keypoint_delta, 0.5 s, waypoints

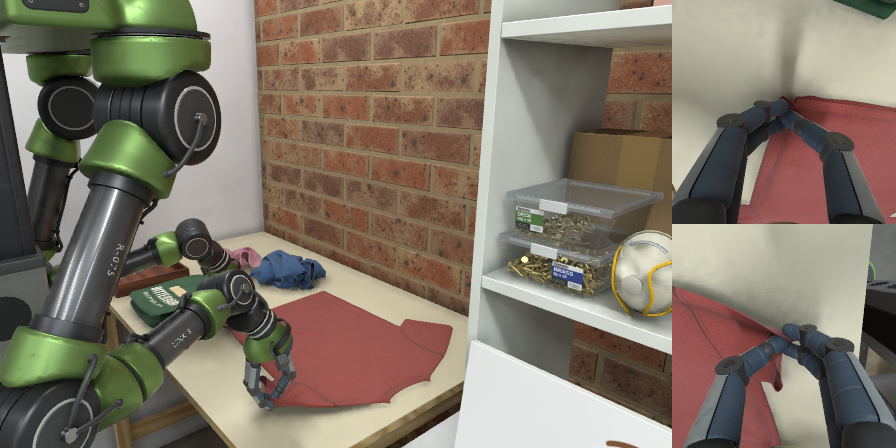R -122 558 802, 0 100 0, -86 0 -52, 0, tips 0 -4 144, 12 7 146, -12 4 146. L -271 558 1126, 1 100 0, 71 0 71, 0, tips 0 5 144, 12 -5 146, -12 -5 145. Base. Camera 587, 0 27 96, 100 0 0

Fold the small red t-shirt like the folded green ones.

R492504495519501510480500486t500484502i500513501m500516501 L493504493515501515483500483t500515502i500485501m500486502 B500500500
